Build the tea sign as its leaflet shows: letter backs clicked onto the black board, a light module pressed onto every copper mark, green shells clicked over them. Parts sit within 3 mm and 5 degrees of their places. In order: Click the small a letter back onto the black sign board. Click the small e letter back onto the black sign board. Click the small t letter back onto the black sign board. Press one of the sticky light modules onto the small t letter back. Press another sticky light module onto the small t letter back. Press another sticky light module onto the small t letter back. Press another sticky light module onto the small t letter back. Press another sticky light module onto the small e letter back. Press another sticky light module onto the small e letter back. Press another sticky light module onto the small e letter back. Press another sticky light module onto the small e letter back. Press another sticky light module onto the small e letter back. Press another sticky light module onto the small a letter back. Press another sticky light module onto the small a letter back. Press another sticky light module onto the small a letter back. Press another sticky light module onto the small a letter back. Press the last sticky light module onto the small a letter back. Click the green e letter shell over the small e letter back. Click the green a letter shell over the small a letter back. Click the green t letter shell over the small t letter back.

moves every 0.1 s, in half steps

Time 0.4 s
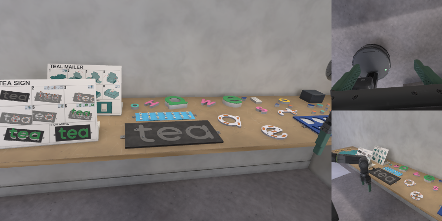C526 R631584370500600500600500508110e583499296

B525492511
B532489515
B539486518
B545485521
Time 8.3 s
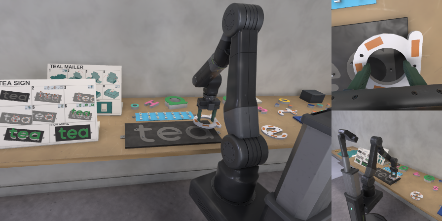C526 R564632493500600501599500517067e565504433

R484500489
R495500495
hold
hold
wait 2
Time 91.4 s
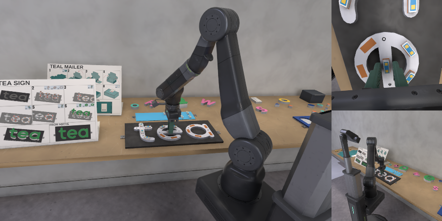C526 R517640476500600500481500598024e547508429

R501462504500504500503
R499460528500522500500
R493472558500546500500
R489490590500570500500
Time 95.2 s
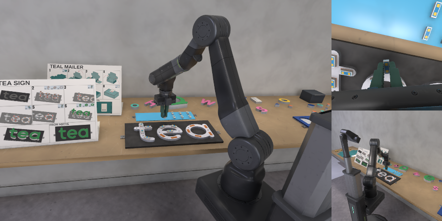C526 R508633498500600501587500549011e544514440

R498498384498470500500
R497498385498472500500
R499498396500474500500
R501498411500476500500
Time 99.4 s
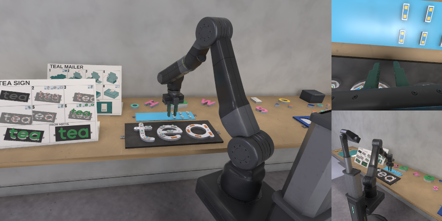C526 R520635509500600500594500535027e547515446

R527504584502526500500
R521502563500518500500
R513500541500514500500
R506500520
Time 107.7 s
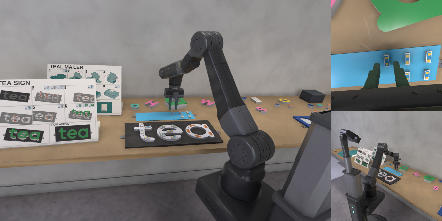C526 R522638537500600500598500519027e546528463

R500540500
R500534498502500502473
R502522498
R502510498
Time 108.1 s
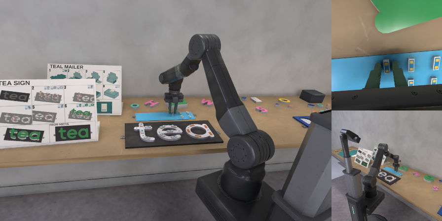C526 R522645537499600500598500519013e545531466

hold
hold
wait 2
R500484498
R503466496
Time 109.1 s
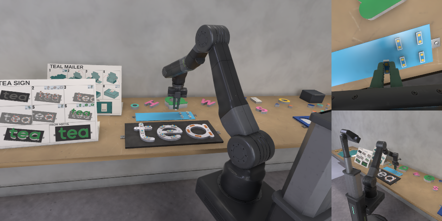C526 R527633528500600500600500493011e549522458

R558494407498576500500
R561496406500580500500
R558498407500578500500
R556498411500574500500
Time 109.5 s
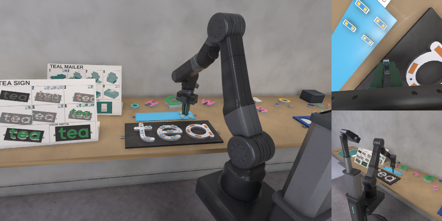C526 R540632509500600500580500439011e557511445

R547498423500564500500
R538498438500552500500
R529500457498536500500
R520500471498524500500
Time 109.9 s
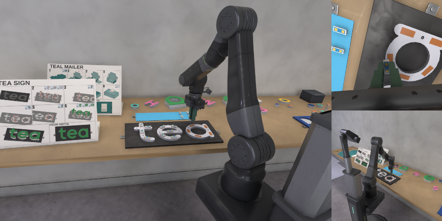C526 R548632497500600500554500416011e562506436

R509500485500512500500
R503498494500504500500
hold
hold
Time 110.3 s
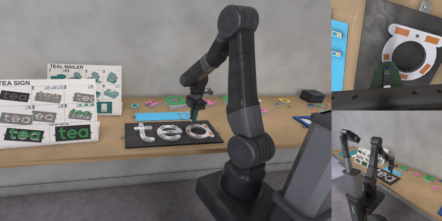C526 R548632496500600500551500414011e563505435

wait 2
R500514498
R500530498
R500534498
R500528498
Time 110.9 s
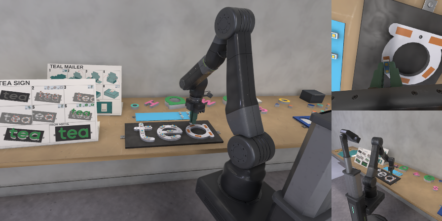C526 R548637496500600500551500414011e561507439

R500520498
R500516498
R502508498
hold
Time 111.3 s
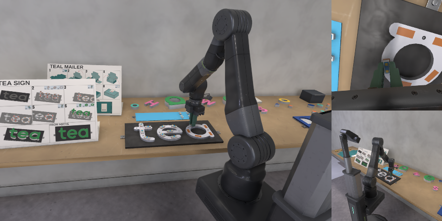C526 R548640496500600500551500414011e560508441

hold
R502506498
R500504498500500500513
hold
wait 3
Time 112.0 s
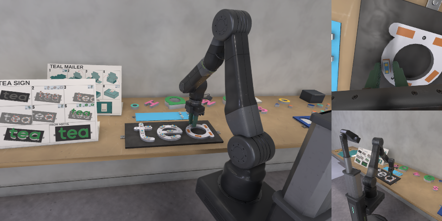C526 R548641496500600500551500414024e560508441

hold
hold
hold
R502478498
R500460502500496500503
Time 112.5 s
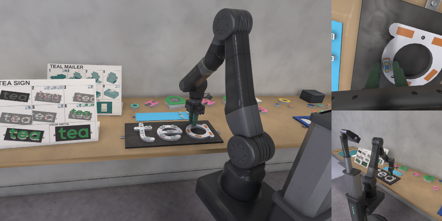C526 R548638496500600500551500414024e561508440

R492460519500476500500
R484474542500452500500
R478490563500430500500
R474502574500416500500
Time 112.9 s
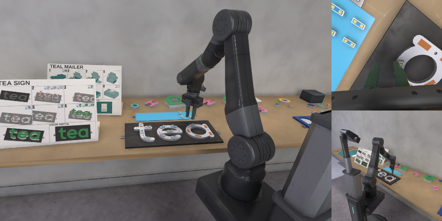C526 R544633506500600500581500441027e560508441

R471508580500410500500
R471508578502412500500
R475506567502422500500
R480504553500436500500
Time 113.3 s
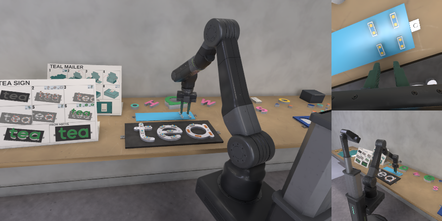C526 R538635522500600500600500499027e556516452

R484502540500454500500
R491502527502468500500
R496500511502484500500
hold
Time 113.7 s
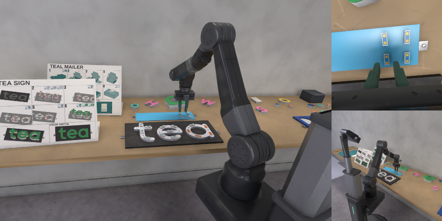C526 R537636527500600500598500519027e554519457

hold
hold
R502516500
R502534500
R500542500
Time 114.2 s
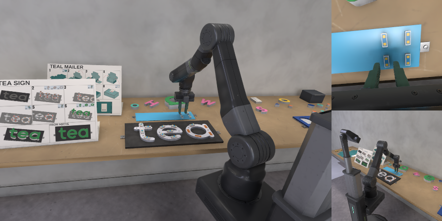C526 R537639527500600500598500518027e553521458

R500536498500500500473
R500522498
R500510498
hold
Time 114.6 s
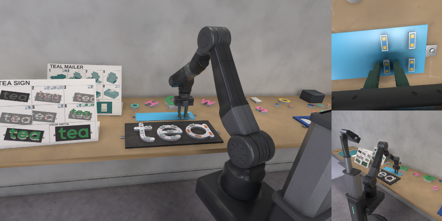C526 R537645527500600500598500518027e552523461

R502500498
hold
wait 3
R500484498
R501466494
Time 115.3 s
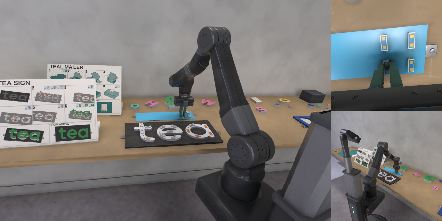C526 R537644527500600500598500518011e552523461

R502442480
R504436458
R509454422
R512482392
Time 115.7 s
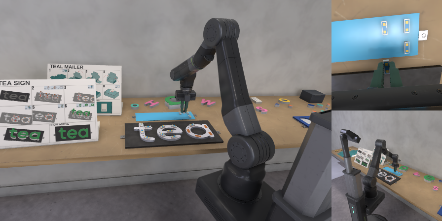C526 R538633518500600501598500518011e556514450

R515496379
R515500379
R513500388
R511500400
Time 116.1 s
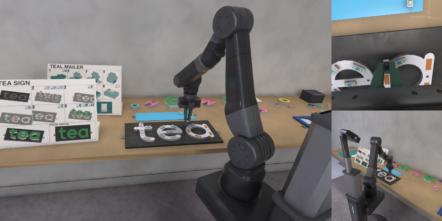C526 R540633493500600501598500518011e560505434

R508498424
R508498449
R505500474
hold
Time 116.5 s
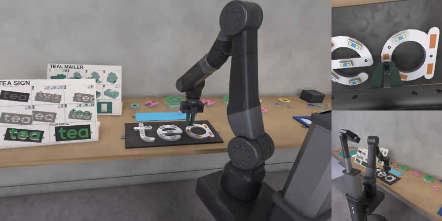C526 R542633481500600500598500518011e562502426

hold
hold
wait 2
R500500500
hold
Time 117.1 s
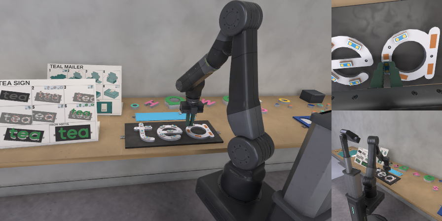C526 R542633481500600500598500518011e562503427

hold
hold
R500514500
R500528500
R500532500
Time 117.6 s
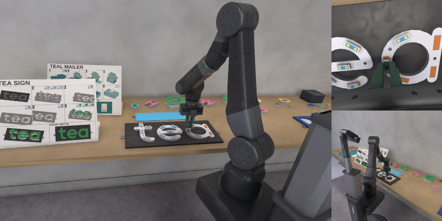C526 R542637481500600500598500518011e560504429

R500526498
R500520498
R500516498
R500510498
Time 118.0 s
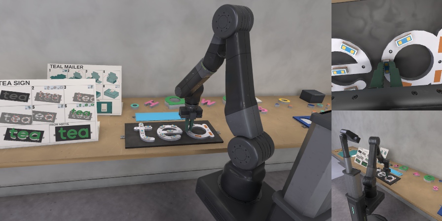C526 R541640481500600500598500518011e558505432

hold
hold
R500506498
R500504498500500500513
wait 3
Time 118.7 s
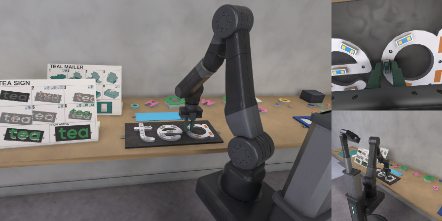C526 R541641481500600500598500518024e558506432

hold
hold
R502480500
R501462504
R496460530500500502503
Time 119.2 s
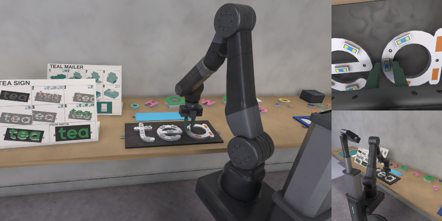C526 R541638482500600500598500518024e560504430

R492472562
R489488590
R488500606
R487506612
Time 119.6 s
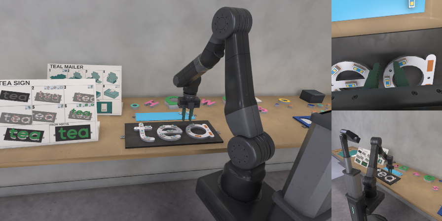C526 R540633496500600500598500518027e558508439

R487506612
R485504611
R485504609
R488504597
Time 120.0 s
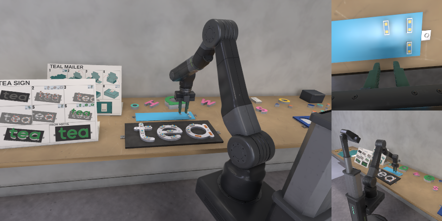C526 R536635521500600499598500519027e554518455

R490504584
R492502564
R496500542
R498498520
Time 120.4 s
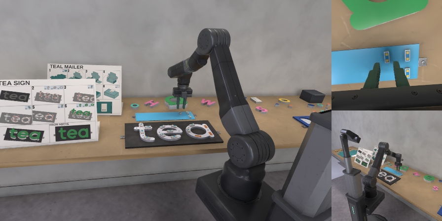C526 R534636539500600500598500518027e552525464

hold
hold
hold
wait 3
R499498496
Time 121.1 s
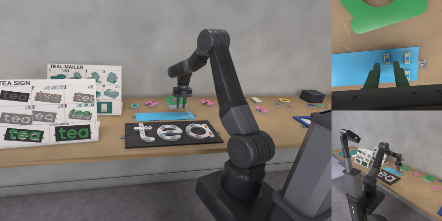C526 R534636540500600500598500518027e552526464

hold
R500498498
hold
R500502498
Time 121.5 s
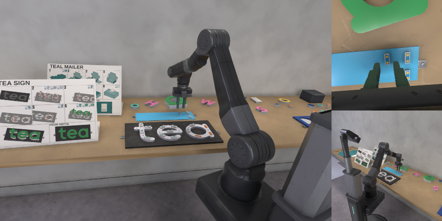C526 R534636539500600500598500518027e552526464

R502518500
R502534500
R502540500
R500534498500500500473
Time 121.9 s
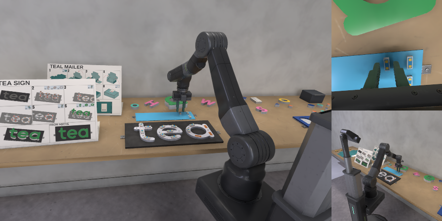C526 R534642540500600500598500518027e551529467

R500522498
R500510498
hold
hold
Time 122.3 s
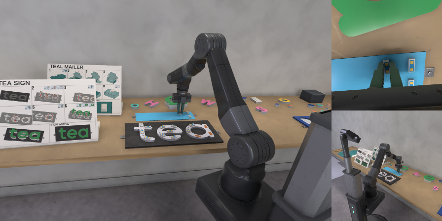C526 R534645540500600500598500518011e551530468

hold
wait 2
R500484498
R501464494500498500500
R506444481500490500500
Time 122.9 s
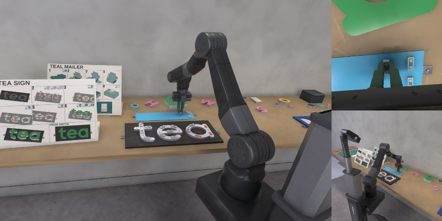C526 R534642539500600500598500519011e551528466

R512436459500480500500
R520456424500464500500
R528482393500448500500
R533496382500440500500
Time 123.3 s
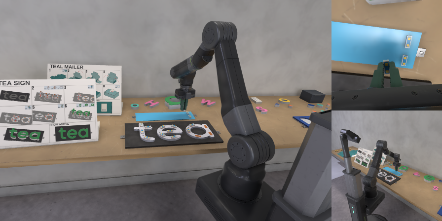C526 R538633525500600500590500544011e556517454

R533498380500440500500
R533500380500440500500
R533498380498440498500
R533498380498440498500
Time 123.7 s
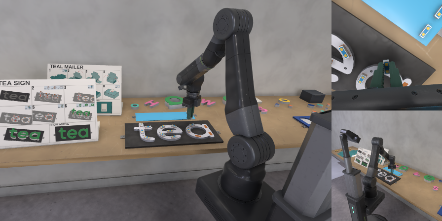C526 R545633499500600501561500579011e561507437

R531498382498442500500
R530498394500448500500
R525500409500456500500
R519500434498466500500
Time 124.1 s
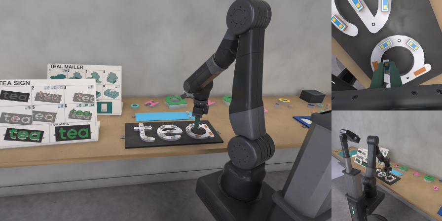C526 R551633478500600501530499595011e567500422

R512500458498478500500
R506500479498490500500
R501498492
R500498500500500500500
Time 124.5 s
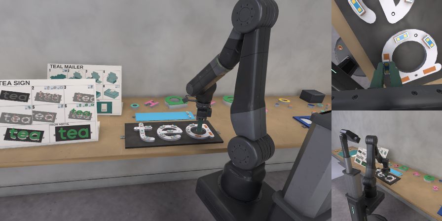C526 R553633470500600500516500599011e569499418

R500500500
hold
R500502500
R500514500
R500528500
